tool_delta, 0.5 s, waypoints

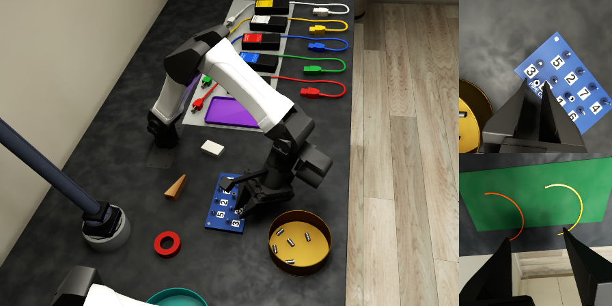R -11 668 96, 1 100 1, 10 -1 99, 75. L -40 746 471, -38 90 -19, -42 1 91, 24. Camera 788, -7 75 65, 100 9 0

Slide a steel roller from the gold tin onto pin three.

R500500500 L510501498499449499500
